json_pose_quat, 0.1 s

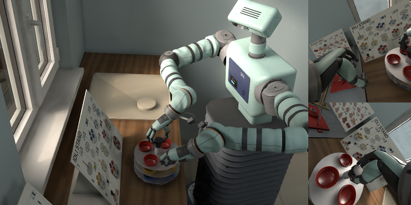R 506 149 174, 1 0 -100, 100 10 1, 36, tips 12 14 104, 18 62 105, 3 63 105. L 515 329 232, 1 -35 -94, -100 1 -2, 26, tips 13 -13 91, 13 -66 92, 6 -37 63. Base. Camera 841 1094 1070, -25 -77 -58, -96 28 5
{"right": {"position": [0.506, 0.149, 0.174], "rotation": [0.005, 0.672, 0.740, 0.004], "gripper": 0.036, "thumb": [0.012, 0.014, 0.104], "index": [0.018, 0.062, 0.105], "middle": [0.003, 0.063, 0.105]}, "left": {"position": [0.515, 0.329, 0.232], "rotation": [0.120, 0.693, -0.699, 0.131], "gripper": 0.026, "thumb": [0.013, -0.013, 0.091], "index": [0.013, -0.066, 0.092], "middle": [0.006, -0.037, 0.063]}, "base": [0.000, 0.000, 0.000]}

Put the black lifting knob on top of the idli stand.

{"right": {"position": [0.506, 0.149, 0.173], "gripper": 0.040, "thumb": [0.012, 0.012, 0.104], "index": [0.018, 0.063, 0.105], "middle": [0.003, 0.065, 0.105]}}
